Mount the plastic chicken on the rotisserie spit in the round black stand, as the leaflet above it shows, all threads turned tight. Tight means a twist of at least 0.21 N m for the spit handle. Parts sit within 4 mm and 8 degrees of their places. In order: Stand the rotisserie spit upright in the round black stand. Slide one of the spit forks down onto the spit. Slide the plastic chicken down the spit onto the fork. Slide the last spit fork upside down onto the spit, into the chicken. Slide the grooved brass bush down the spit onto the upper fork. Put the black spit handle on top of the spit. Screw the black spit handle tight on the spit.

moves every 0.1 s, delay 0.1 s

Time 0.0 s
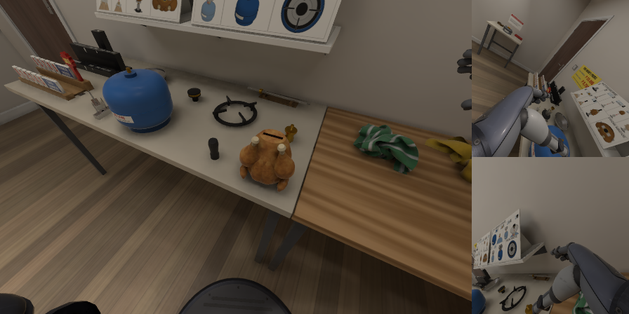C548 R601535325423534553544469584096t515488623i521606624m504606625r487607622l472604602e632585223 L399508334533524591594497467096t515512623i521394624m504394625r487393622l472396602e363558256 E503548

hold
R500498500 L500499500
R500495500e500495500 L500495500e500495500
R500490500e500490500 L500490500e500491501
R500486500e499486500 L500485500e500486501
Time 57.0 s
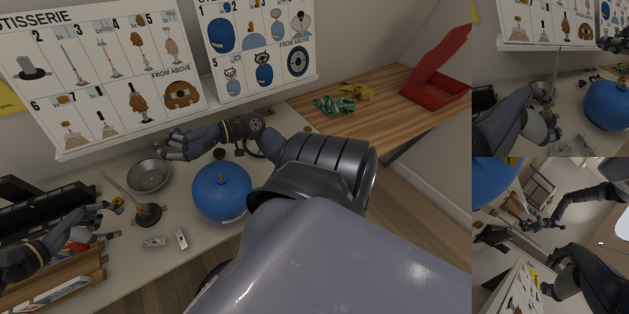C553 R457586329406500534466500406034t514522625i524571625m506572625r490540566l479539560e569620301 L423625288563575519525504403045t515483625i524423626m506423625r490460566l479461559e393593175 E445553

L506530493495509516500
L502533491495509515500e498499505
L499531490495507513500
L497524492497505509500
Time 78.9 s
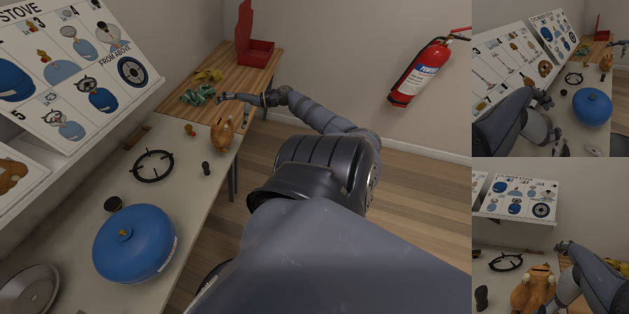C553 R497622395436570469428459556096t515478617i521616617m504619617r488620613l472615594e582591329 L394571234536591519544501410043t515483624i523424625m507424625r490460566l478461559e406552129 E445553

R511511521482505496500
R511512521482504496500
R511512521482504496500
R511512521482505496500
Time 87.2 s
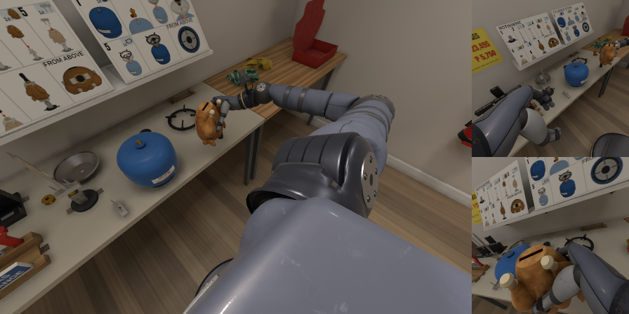C553 R476613379435554446436500577094t516487623i521600626m504593626r487594622l472595607e583574338 L393570234536591519544502410043t515483624i523424625m507424625r490460566l478461559e406552129 E445553

R498500501 B501499532
B500499539
R500498497t500527504i501491502 B500499532
hold
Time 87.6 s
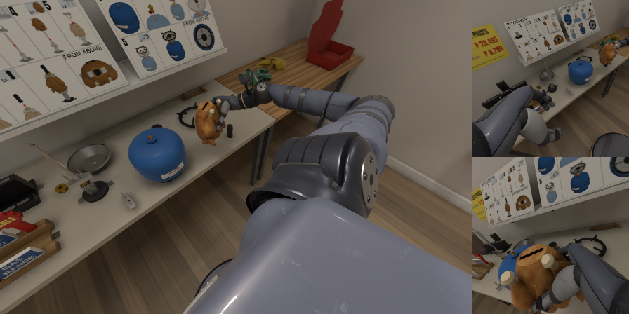C553 R476614378436554446436500577094t517488623i520601626m504593626r487594622l472595607e584574338 L394571234536591519544501410043t515483624i523424625m507424625r490460566l478461559e407552128 E445553

R502500502 L501500502
hold
hold
hold
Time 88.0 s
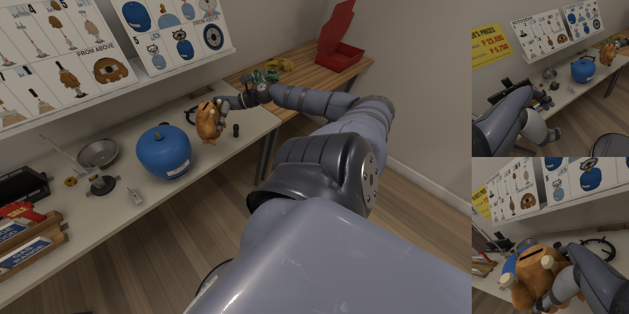C553 R477614378436554446436500577094t516488623i521601626m504593626r487594622l472595607e584574336 L394571234536591519544501410043t515483624i523424625m507424625r490460566l478461559e406552129 E445553

hold
hold
R500500500
hold
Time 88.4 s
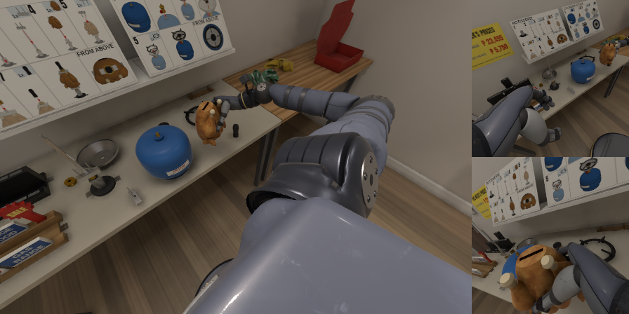C553 R477614379436554446436500577094t516488623i521601626m504593626r487594622l472595607e585574337 L394571234536591519544501410043t515483624i523424625m507424625r490460566l478461559e406552129 E445553

hold
B500500500 E503499
E520495
E551487
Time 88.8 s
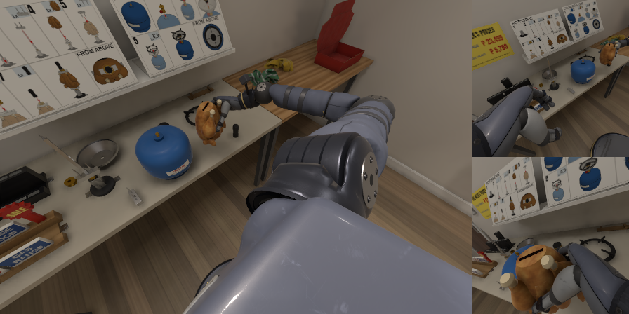C553 R478614379435554447437500577094t516488623i521601626m504593626r487594622l472595607e585574336 L394571235536591519543501410043t515483624i523424625m507424625r490460566l478461559e405552130 E445553

E585477
E612470
Rt500527504i500491502r501497500 E625467
E619468
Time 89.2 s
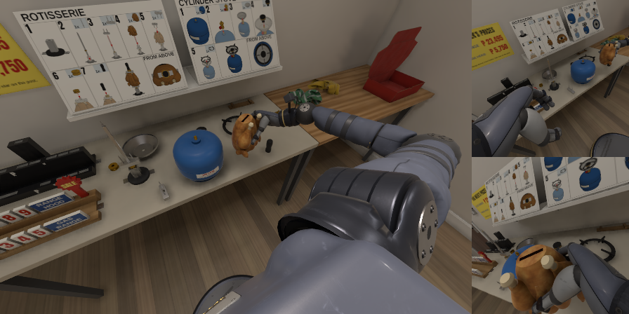C547 R530616376421554473468500595094t516488623i521601626m504593626r487594622l472595607e616576299 L401572270540591505509501400043t515483624i523424625m507424625r490460566l478461559e376554168 E466547

E597474
E562483
hold
hold
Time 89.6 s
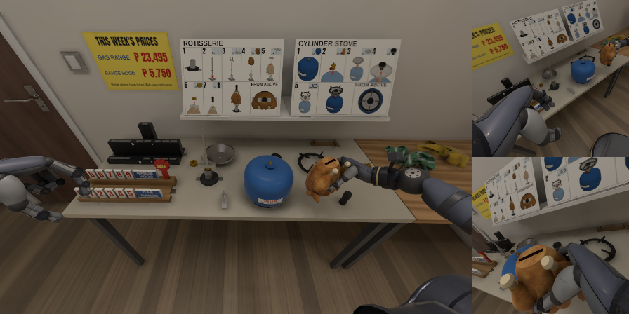C541 R584618352416554505506500600094t515488623i521601626m504593626r487594622l472595607e634578248 L424575304539591489470501405043t515483624i523424625m507424625r490460566l478461559e361556220 E489541

hold
Rt502527505i500492502m499493500
hold
hold
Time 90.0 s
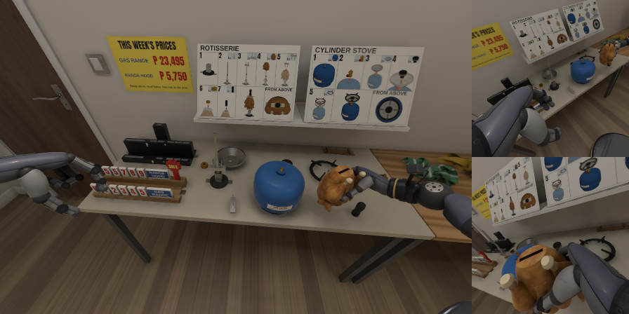C541 R587618350416554507509500600095t515488623i521601626m504593626r487594622l472595607e634578244 L426575306539591488468501405043t515483624i523424625m507424625r490460566l478461559e361556223 E490541

hold
Re496513497
Re491527495
Re487535495
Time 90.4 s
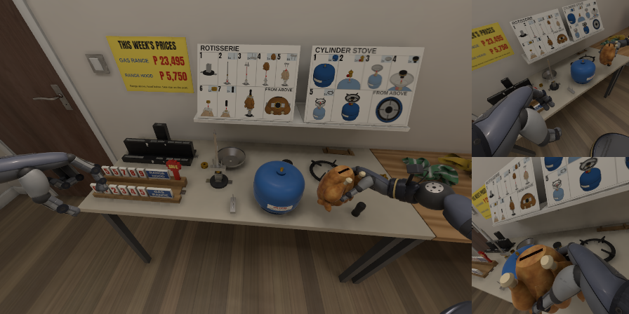C541 R587618350416554507509500600095t515488623i521601626m503594626r487594622l472595607e632584243 L426575306539591488468501405043t515483624i523424625m507424625r490460566l478461559e361556223 E490541

Re483538496
Rt502526505m500492500r500496500e479541499
Re476541502
Re473540505
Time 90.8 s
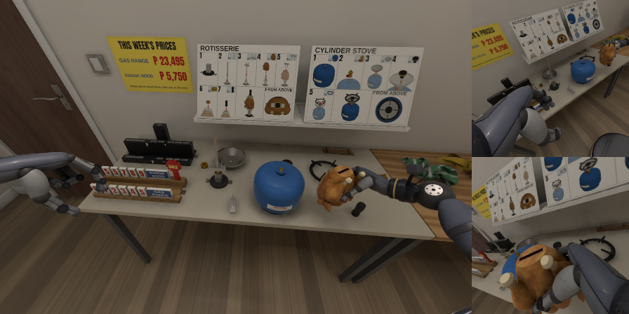C541 R587618350416554507509500600095t516487623i521601626m503593626r487594622l472595607e624601243 L426575306539591488468501405043t515483624i523424625m507424625r490460566l478461559e361556223 E490541

Re470539509
Re467538512
Re464535516
Re462531520
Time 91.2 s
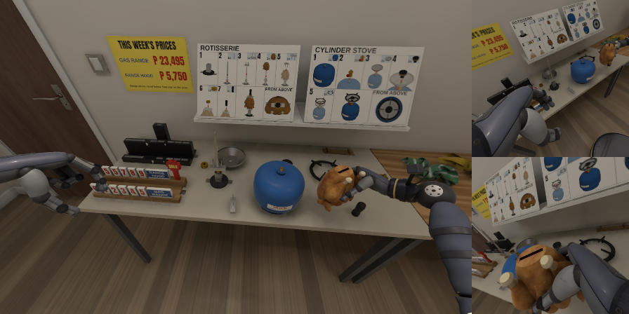C541 R587618350416554508509500600095t516487623i521601626m503593626r487594622l472595607e609617248 L426575306539591488468501405043t515483624i523424625m507424625r490460566l478461559e361556223 E490541

Re471521517
hold
hold
hold
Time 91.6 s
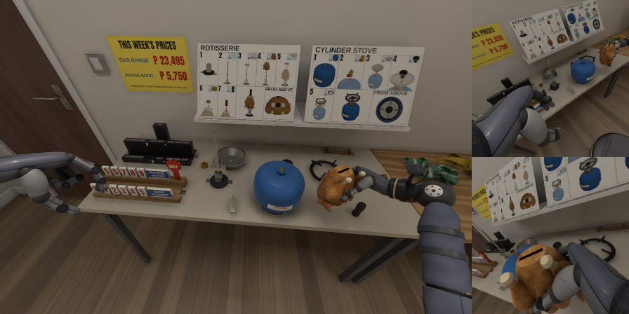C541 R587618350416554507509500600095t516487623i521601626m503593626r487594622l472595607e602623252 L426575306539591488468501405043t515483624i523424625m507424625r490460566l478461559e361556223 E490541

R490493495496499501500
R478487490492497502500
R465482488489496501500
R457480489487496501500
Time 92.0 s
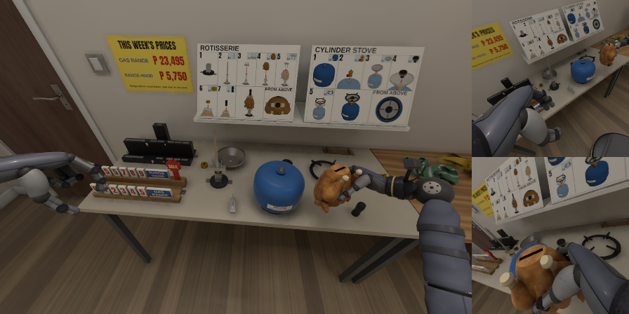C541 R578613346415553499505510599095t516487623i521601626m503593626r487594622l472595607e604622252 L426575306539591488468501405043t515483624i523424625m507424625r490460566l478461559e361556223 E490541

R451480492486496500500
R449481497487497499500e501494523
R448484503489498498500
R448485508491499497500t500526505i500493502m501492500
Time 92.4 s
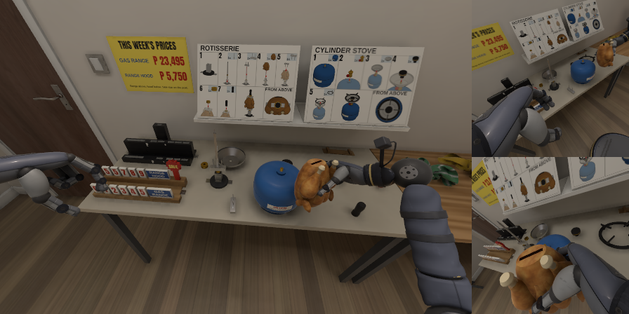C541 R556606345416553485501529596095t516487623i521601626m503594626r487594622l472595607e605619261 L426575306539591488468501405043t515483624i523424625m507424625r490460566l478461559e361556223 E490541

R448486512493501495500
R449487515495502494500
R449487518498503494500e479493544
R450486520500505494500e472493544
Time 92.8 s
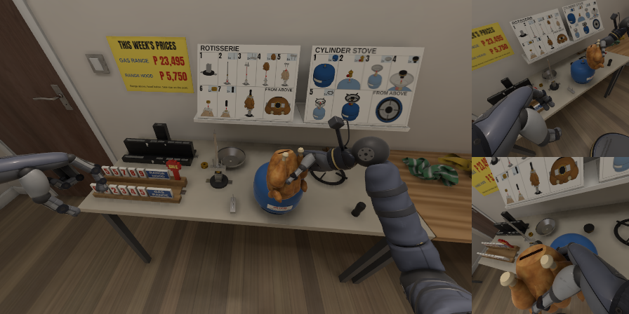C541 R534601351421558483506536593095t516488623i521602626m504594626r487595621l472595607e600615280 L426575306539591488468501405043t515483624i523424625m507424625r490460566l478461559e361556223 E490541

R451484520501507493500e468492542
R452482519503508494500
R453479518506510495500
R455476518508511496500
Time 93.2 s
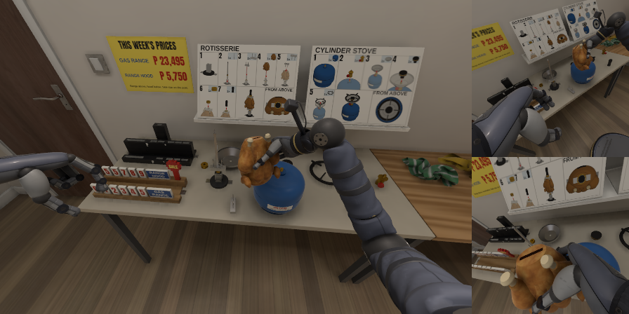C541 R514594360425566495521531593095t516488623i521602626m504594626r487595621l472595607e585611297 L426575306539591488468501405043t515483624i523424625m507424625r490460566l478461559e361556223 E490541

R456473517510513497500
R457472515511514499500t500524504r500494501
R460470512512514501500
R463470509513514503500
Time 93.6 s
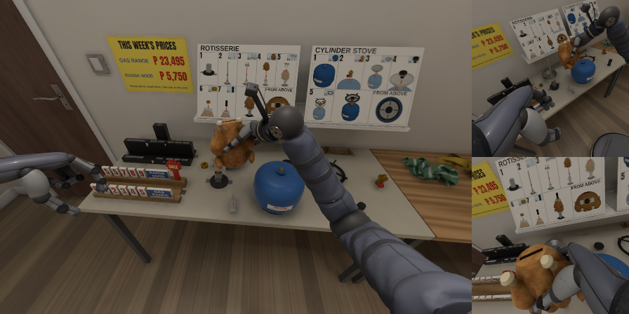C541 R495582368428567520539516591094t516489623i521602626m504594626r487594622l472595607e568605308 L426575306539591488468501405043t515483624i523424625m507424625r490460566l478461559e361556223 E490541

R467470506513513504500
R471472504513512505500e476487511
R478477502511509505500e489484512
R486484501507506504500e497485510
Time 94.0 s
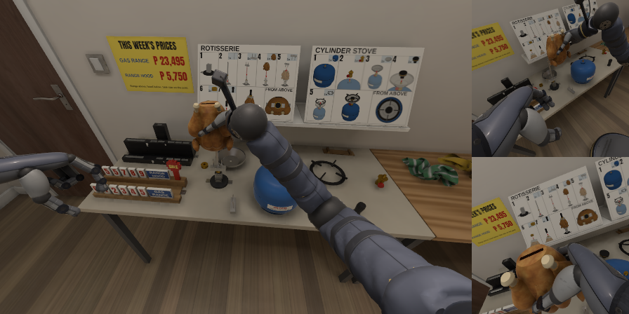C541 R483570371430556544554502584094t516489623i521602626m504594626r487594622l472595607e558600313 L426575306539591488468501405043t515483624i523424625m507424625r490460566l478461559e361556223 E490541

R494492501503503502500e500491506
R499497500501501501500e501497502
hold
hold
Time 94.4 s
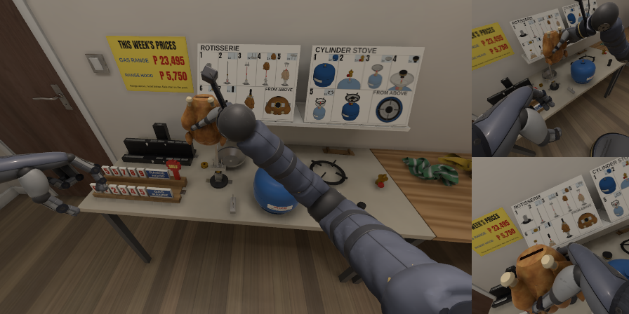C541 R481568372430554547557501582094t516489623i521602626m504594626r487594622l472595607e558597314 L426575306539591488468501405043t515483624i523424625m507424625r490460566l478461559e361556223 E490541

R501500511
R501500522
R502500528500499501500
R502500529
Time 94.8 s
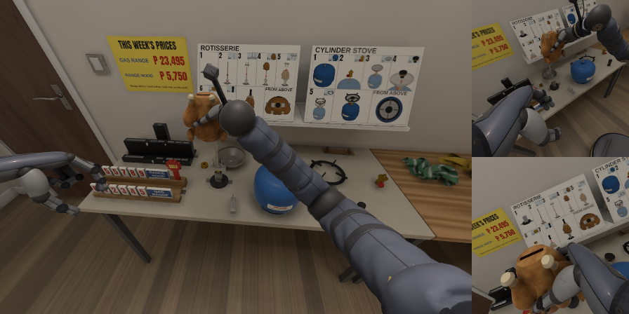C541 R481568379430554547556501583094t516489623i521602626m504594626r487594622l472595607e558596315 L426575306539591488468501405043t515483624i523424625m507424625r490460566l478461559e361556223 E490541

R503500529501499500500e503492504
R502500528e502491504
R502500528500499500500e500492504
R502500527500499501500e498493504
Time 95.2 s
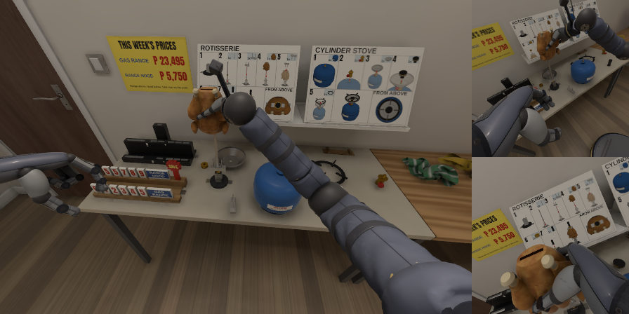C541 R482569392429553546555501584094t516489623i521602626m504594626r487594622l472595607e558593317 L426575306539591488468501405043t515483624i523424625m507424625r490460566l478461559e361556223 E490541

R502504519e500497502
R501507510
R501509503500500500500
R501510499
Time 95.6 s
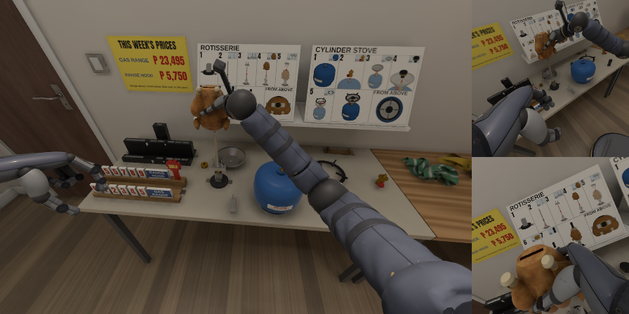C541 R482572398428553545554501584094t516489623i521602626m504594626r487594622l472595607e558593317 L426575306539591488468501405043t515483624i523424625m507424625r490460566l478461559e361556223 E490541

R501511499
R500512499
R500511500
R500513499
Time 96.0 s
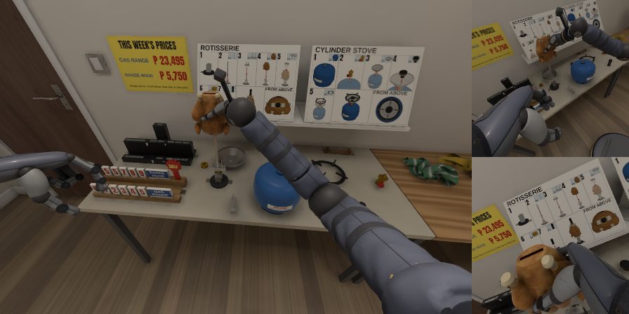C541 R482577398428553545554501584094t516489623i521602626m504594626r487594622l472595607e559596315 L426575306539591488468501405043t515483624i523424625m507424625r490460566l478461559e361556223 E490541

R501520499
R501528499t499523504m499491500r501495501
R501536500e507516489
R501539500e507516488
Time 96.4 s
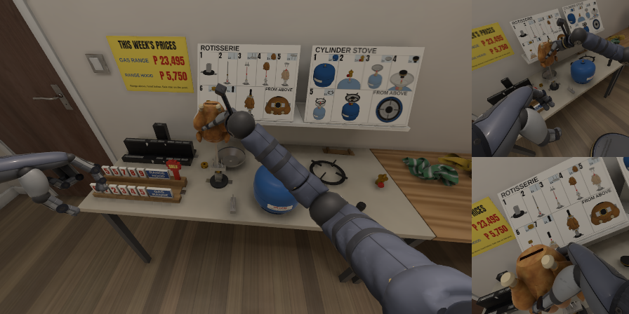C541 R482589398428553545554501584094t515489623i521602626m504594626r487595622l472595607e560602312 L426575306539591488468501405043t515483624i523424625m507424625r490460566l478461559e361556223 E490541

R501540500e505517487
R500540499e503516487
R500534499r500496501
R501526499
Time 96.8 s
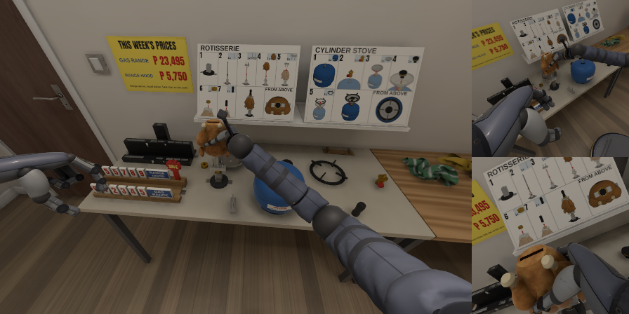C541 R482606398428553545554501584094t514489623i521602626m503594626r487595622l472595607e562609306 L426575306539591488468501405043t515483624i523424625m507424625r490460566l478461559e361556223 E490541

R500519499
R500516499
R500516500t501522504i500493502r501497500
R500517500
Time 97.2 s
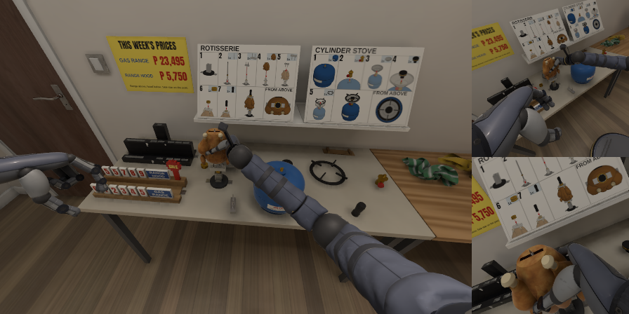C541 R482614398428553545554501584094t514489623i521602626m503594626r487595623l472595607e562612303 L426575306539591488468501405043t515483624i523424625m507424625r490460566l478461559e361556223 E490541

R501518499
R501518499e502504496
R501514500
R501510500
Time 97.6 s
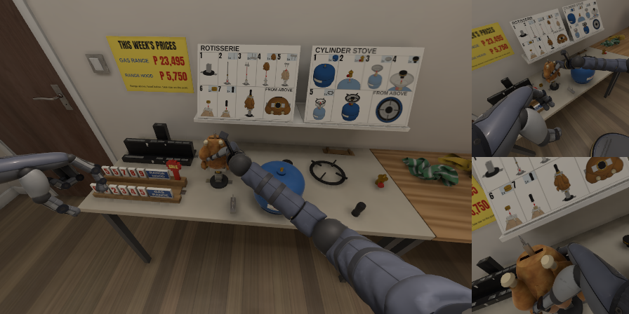C541 R483622398428553545554501584094t514489623i521602626m503594626r487595622l472595607e562614302 L426575306539591488468501405043t515483624i523424625m507424625r490460566l478461559e361556223 E490541

R500505499
hold
R500503500t500522504m501491500r499496501
hold
Rt500517504i500495502m500493500r500497500
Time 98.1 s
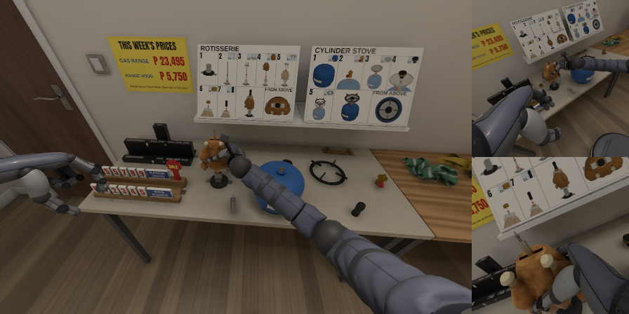C541 R483622398428553546554501584095t517488623i521602626m504594626r487595623l472595607e562614301 L426575306539591488468501405043t515483624i523424625m507424625r490460566l478461559e361556223 E490541

Rt499506502i500498501m499498500r500499500
R499503500t499500500i500501500m499501500r501501500l500501500
Rt499499499i500502499m500502500r500503500l500502499
Rt499498498i500503498m500503500r500504500l500503498
Rt499497498i500505498m500504500r500505500l500505498
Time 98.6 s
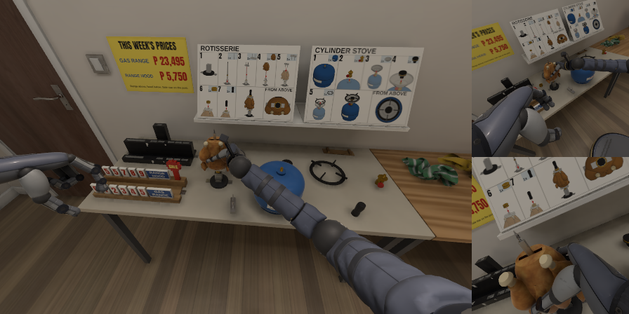C541 R483623398428553545554501584096t516485622i522603625m504596626r487597623l472595607e562614301 L426575306539591488468501405043t515483624i523424625m507424625r490460566l478461559e361556223 E490541

Rt499491494i500515491m500519494r500519494l500515491
Rt498484490i499519489r500516494l499520487
Rt497489493m500516493
Rt500498498i500504497m500508496r500507496
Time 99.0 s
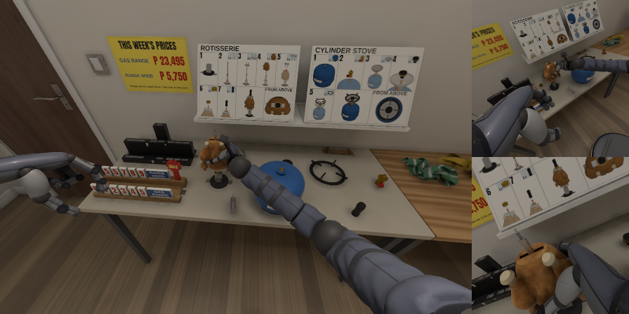C541 R482623398428553545554501584096t514471613i521620615m504615620r487614617l472613596e561614301 L426575306539591488468501405043t515483624i523424625m507424625r490460566l478461559e361556223 E490541

Rt501504502r500505497
hold
Ri500499501
hold
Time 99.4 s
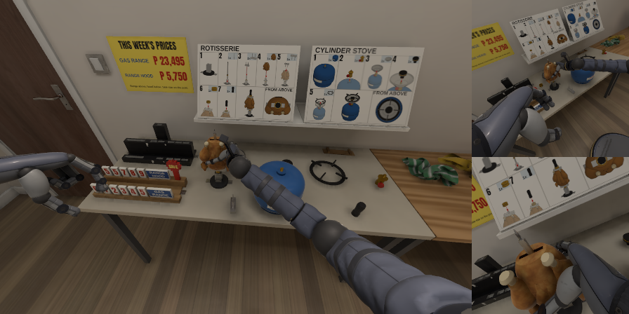C541 R482623398428553545554501584096t515475615i521619616m504619618r487619614l471616594e561614301 L426575306539591488468501405043t515483624i523424625m507424625r490460566l478461559e361556223 E490541

hold
R507495496 L507508506500499500500t500502500i500498500m500498500
R514490492 L515517514500498500500t500504500i500496500m500496500
R518488490 L521524519500497500500t500504500i500495500m500496500
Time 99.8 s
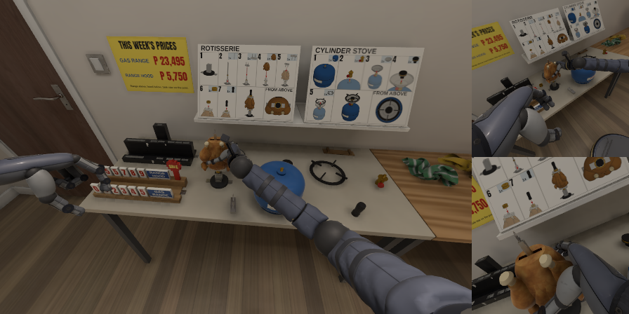C541 R485621396428553545554501584096t515475615i521619616m504619618r487619614l471616594e565615301 L429578309539591489469501405047t515484625i523423625m507422625r490460566l478461559e362558227 E490541

R518488489 L523527521500496500500
R519487488 L524528522500496500500t500505500i500495500m500496500
R520485487e524497496 L524529522500497500500t500504500
R518487489 L523528522500497500500t500506500i500495500m500494500
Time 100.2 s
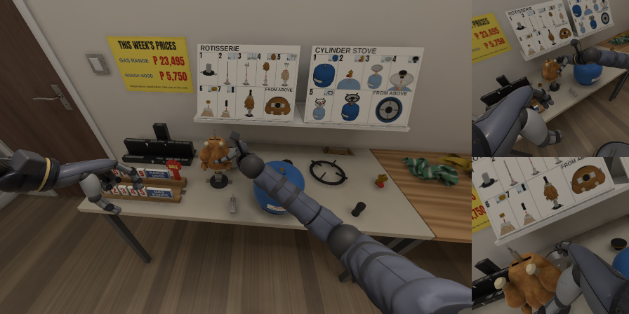C541 R494615391428553546554501584096t515475615i521619616m504619618r487619614l471616594e573615298 L440591318540591490474501403057t514489625i523417625m507417625r490460566l478461559e363565239 E490541

R513491492 L523528522500496500500t501503500m500497500
R506495496 L523528522500496500500t501505500i500495500m500495500
L523528522500496500500
R500500500 L523528522501496500500t500506500i500495500m500494500
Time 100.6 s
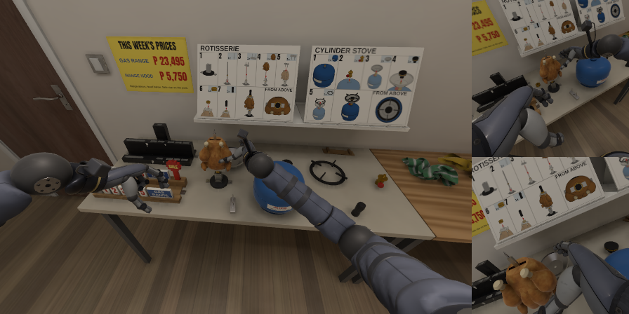C541 R497613389428553545554501584096t515475615i521619616m504619618r487619614l471616594e577614297 L450603328540591491479500402067t515494625i523412625m507412625r490460566l478461559e368574252 E490541

L524528522501496500500t500504500m500496500
L524529521500496500500t500506500i500495500m500494500
L523528521500496500500i500496500
L523528522500496500500t500506500i500494500m500495500e519517523
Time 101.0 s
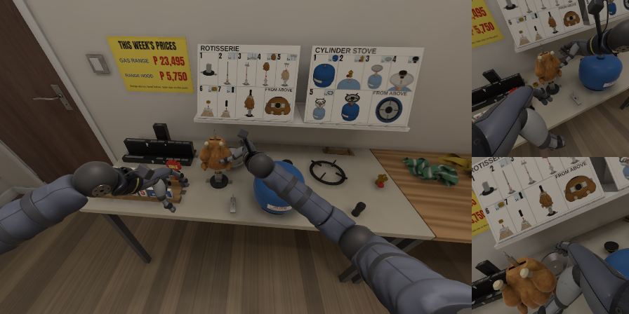C541 R497613389428553545554501584096t515475615i521619616m504619618r487619614l471616594e577614297 L460615337541591494485500401080t515501625i523406625m507406625r490460566l478461559e376583263 E490541

L523528522501496500500m500496500
L524528523501497500500t500505500i500495500m500495500
L526530523500496499500t500504500i500496500m500496500
L528533525500495499500
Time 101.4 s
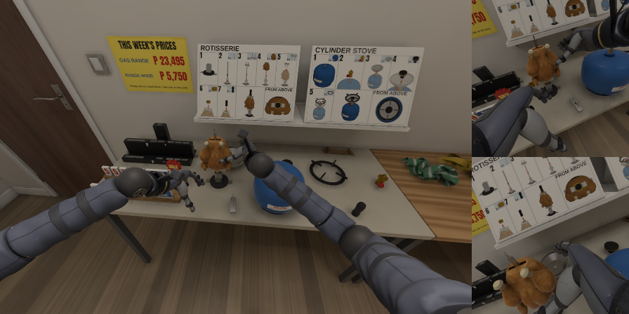C541 R497613389428553545554501584096t515475615i521619616m504619618r487619614l471616594e577614297 L471628347542591496490500401092t515507625i524400625m507400625r490460566l478461559e386591272 E490541

L529535527500495500500
L528534527500496500500
L526531524501496500500
R500500500 L519524518501497500500
